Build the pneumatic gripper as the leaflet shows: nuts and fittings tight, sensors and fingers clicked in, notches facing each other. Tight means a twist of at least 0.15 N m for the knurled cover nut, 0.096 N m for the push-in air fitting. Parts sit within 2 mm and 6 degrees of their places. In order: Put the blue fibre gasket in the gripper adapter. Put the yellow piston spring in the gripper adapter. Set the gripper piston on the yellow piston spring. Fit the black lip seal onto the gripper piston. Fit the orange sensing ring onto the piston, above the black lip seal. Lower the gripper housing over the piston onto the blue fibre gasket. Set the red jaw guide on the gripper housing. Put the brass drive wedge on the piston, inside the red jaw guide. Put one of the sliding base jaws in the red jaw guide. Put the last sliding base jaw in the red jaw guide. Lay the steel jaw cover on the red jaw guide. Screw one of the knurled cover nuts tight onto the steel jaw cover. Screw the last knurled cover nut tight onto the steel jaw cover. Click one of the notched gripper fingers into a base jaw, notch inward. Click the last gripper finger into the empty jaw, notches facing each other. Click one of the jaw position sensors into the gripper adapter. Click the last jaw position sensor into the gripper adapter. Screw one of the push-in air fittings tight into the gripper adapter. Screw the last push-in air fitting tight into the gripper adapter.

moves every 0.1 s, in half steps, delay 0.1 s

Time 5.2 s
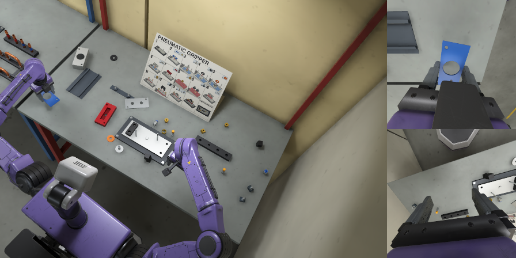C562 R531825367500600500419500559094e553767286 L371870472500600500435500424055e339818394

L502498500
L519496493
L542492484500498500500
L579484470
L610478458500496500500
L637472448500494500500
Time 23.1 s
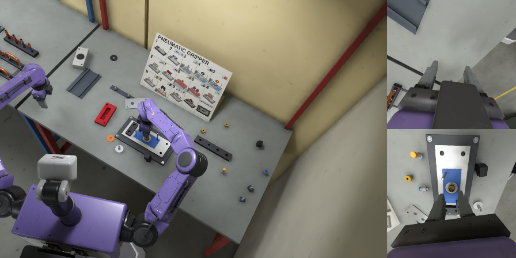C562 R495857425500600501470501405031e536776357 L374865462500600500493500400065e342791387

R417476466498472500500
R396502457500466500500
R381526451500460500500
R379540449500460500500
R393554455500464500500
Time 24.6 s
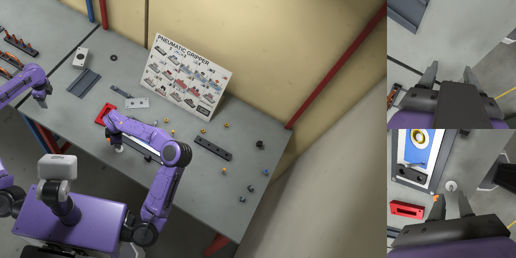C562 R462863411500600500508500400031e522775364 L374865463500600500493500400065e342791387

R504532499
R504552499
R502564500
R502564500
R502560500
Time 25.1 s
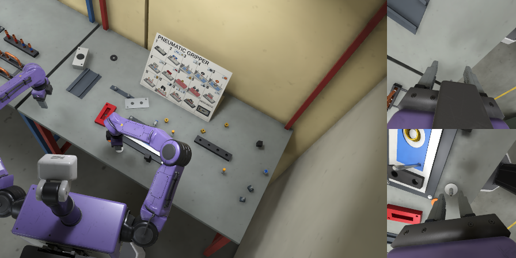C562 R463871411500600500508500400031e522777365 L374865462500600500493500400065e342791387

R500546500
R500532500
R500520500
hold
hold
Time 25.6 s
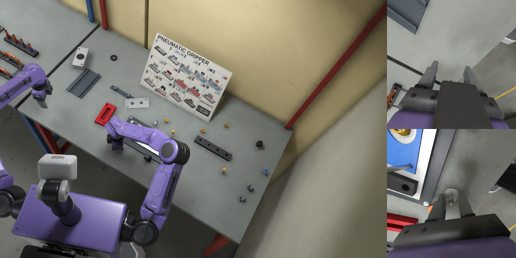C562 R463879411500600500508500400031e521782368 L374865463500600500493500400065e342791387

R500500500500500500469
hold
hold
hold
R500498500
R500486500
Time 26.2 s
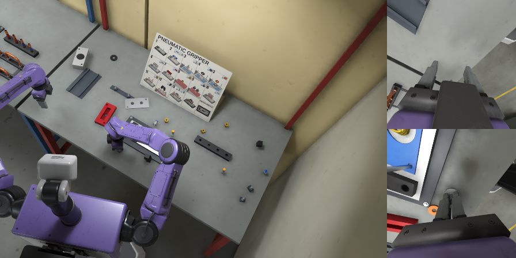C562 R463879411500600500508500400010e521782368 L374865463500600500493500400065e342791387

R500470500
R500450500
R500436498
R500434498
R500442500
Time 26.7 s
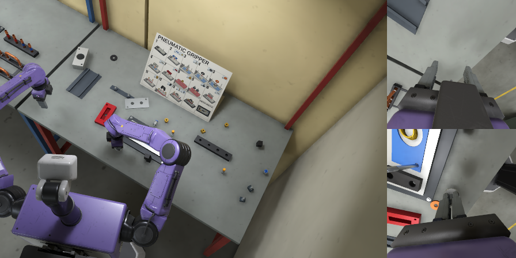C562 R463872411500600500508500400010e522779367 L374865463500600500493500400065e342791387

R502460500
hold
hold
hold
hold
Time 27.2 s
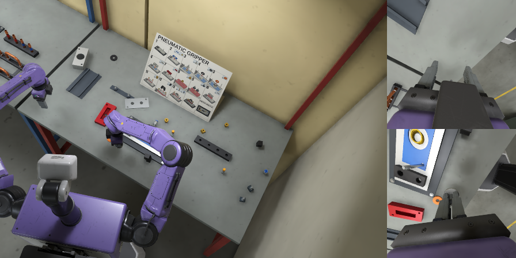C562 R463865411500600500508500400010e523776364 L374865463500600500493500400065e342791387

hold
R500482500
R500462500
R500438500
R500424498e499464476
R500428498
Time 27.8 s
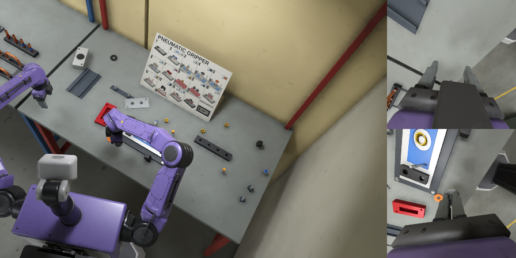C562 R463860412500600500508500400010e523774363 L374865463500600500493500400065e342791387

R500442498
R500464498498500500500
hold
R500492500
hold
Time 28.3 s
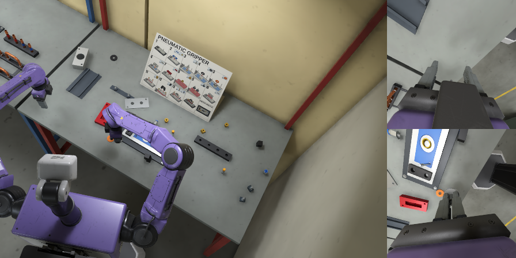C562 R463851411500600500508500400010e523769360 L374865462500600500493500400065e342791387

hold
hold
hold
B506500496
B518500488
B531499478
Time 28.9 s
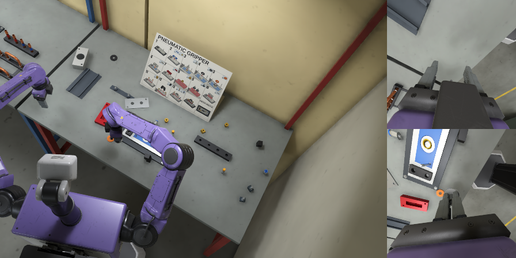C562 R463850412500600500507500400010e524769360 L375865464500600501493501400065e343791388

L505506509 B543499469
B552498462
R504502503 L504502503 B560498458
B565497454
B568497453
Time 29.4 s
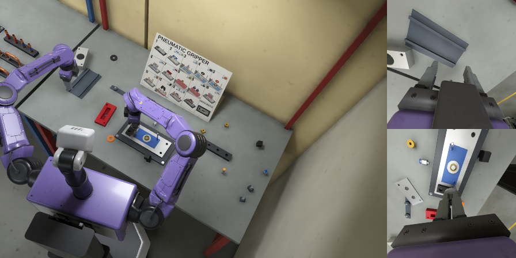C562 R484851433500600500495500400010e535769372 L402865495500600500480500402065e359791420

B567497452
B563497456
B557498459
B549498466
B539499473
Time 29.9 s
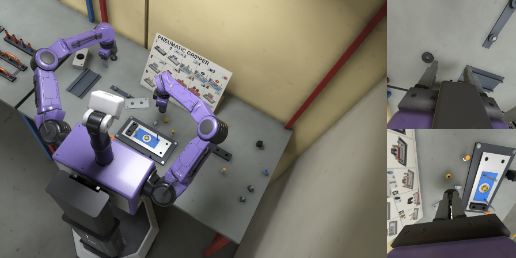C562 R513851455499600499479499402010e554769386 L443865530500600500465500406065e388791463

B527499481
L496496497 B513499491
hold
hold
R496496497
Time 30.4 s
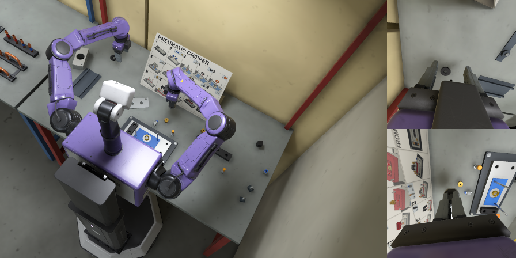C562 R522851460500600499474499403010e562769391 L455865538500600500460500408065e401791477

hold
hold
hold
hold
R486496482 L483502508500500500490 B500500500
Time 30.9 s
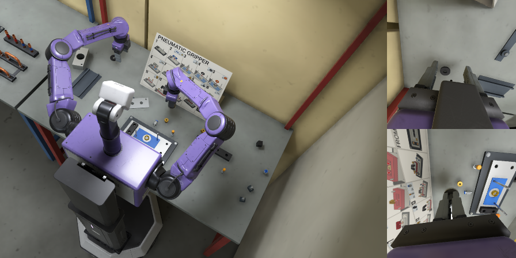C562 R522851460500600500474499403010e562769391 L455865538500600500460500408065e400790477

R473496465 L467508522
R449492436500502500500 L447516539
R426488409500504500500 L433518547
R409484387500506500500 L437516544
R401484376500506500500 L448512535
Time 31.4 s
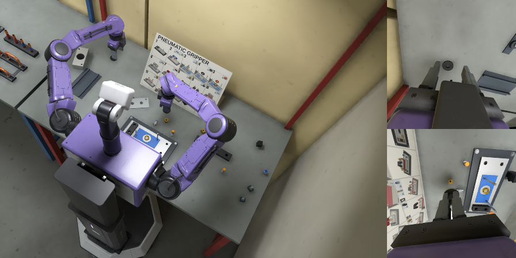C562 R514849451500600500473500404010e562767388 L448867543500600500460500408055e399792477

R406486379498506500500 L469506522
R415490390 L483504510
R430498410498504500500
R444512426
R461532451
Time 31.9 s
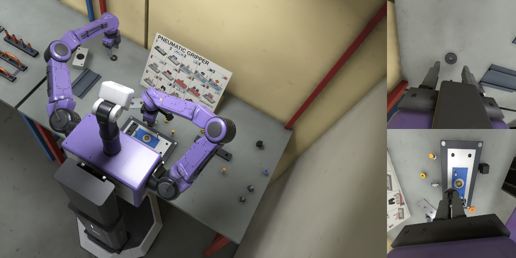C562 R498847430500600500470500405010e560761383 L442868547500600500460500408055e398794478

R478552473
R490564487500502502500e487512528
R497568494
R500562498
R500552498
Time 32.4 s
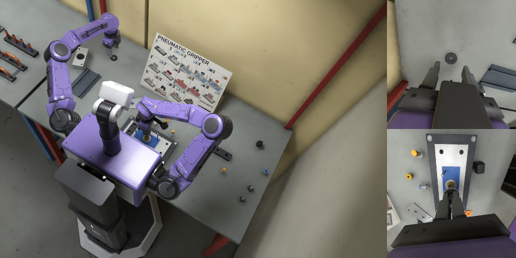C562 R494858425500600500469500405010e557762387 L442869547500600500460500408055e398794478

R500534498
R500520500
hold
R500502500
hold
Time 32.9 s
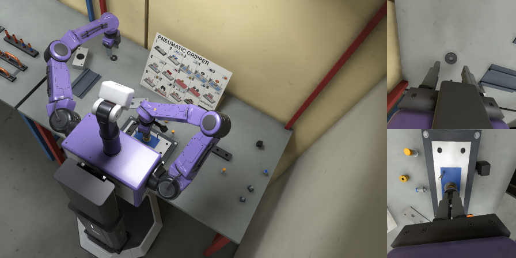C562 R494863425500600500469500405010e556764390 L442869547500600500460500408055e398794478

hold
R502514500
R502526502
R502534502
R500534502
R500526500
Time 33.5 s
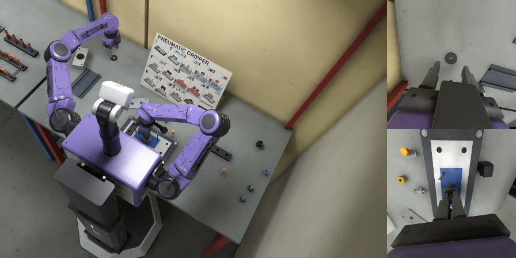C562 R494867425500600500469500405010e556765392 L442869547500600500460500408055e398794478

R500520498
hold
R500508500
hold
hold
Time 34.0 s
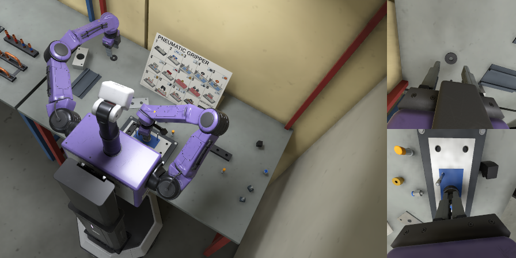C562 R494870425500600500469500405010e555766394 L442868547500600500460500408055e398794478

hold
R500500500500500500510 L500522502
L502544502
L502564502
R500496500 L502572502
R500480500 L500562502e507532507
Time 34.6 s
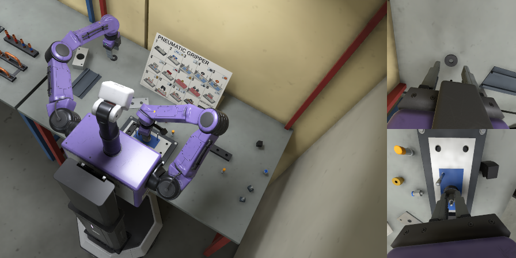C562 R494870425500600500469500405020e555767394 L442873547500600500460500408055e399796478

R500456498 L500548500
R500426498 L500528500
R504402499
R518398500
R538408497 L500500500500500500475
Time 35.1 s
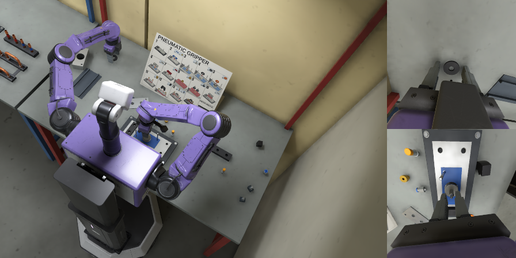C562 R494861425500600500469500405020e557764389 L442882547500600500460500408055e401801479

R568440495 L500500500
R596470496
R626496494
R648510491e571522406 L500498500
R661524485 L500486500
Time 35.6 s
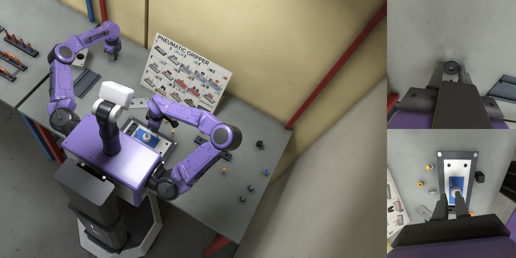C562 R507850425499600500469500405020e567762375 L442882547500600500460500408038e401801480

R667534481 L500470500
R668542474 L500450500
R666546473 L500436500
R663548469499500496500 L500434500
R659548468 L502442498
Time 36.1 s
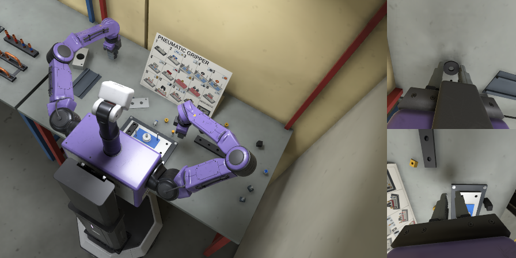C562 R538855422498600500469500405020e580770356 L442877548500600500460500408038e400798479

R643544468 L500460498
R625538470
R596530476
R570522483
R543514490
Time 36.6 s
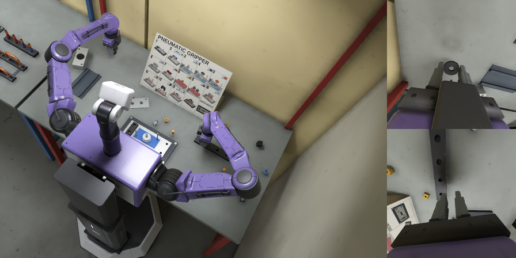C562 R564863417499600501469500405020e586779341 L442869547500600500460500408038e399795478

hold
R510504497
hold
hold
hold
